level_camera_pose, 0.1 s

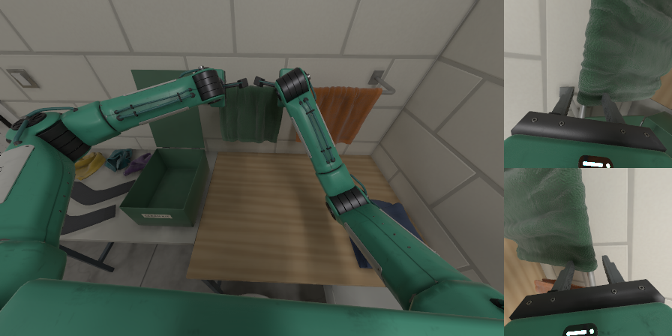R 116 270 659, 4 42 91, 2 -91 42, 55. L -110 274 666, 4 42 91, -3 91 -42, 55. Base. Camera 1552, 0 73 68, 100 0 0
R529567415504542591502409542055 L472568417504542591497591458055 B500500500

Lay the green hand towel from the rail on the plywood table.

R529569418 L473570419
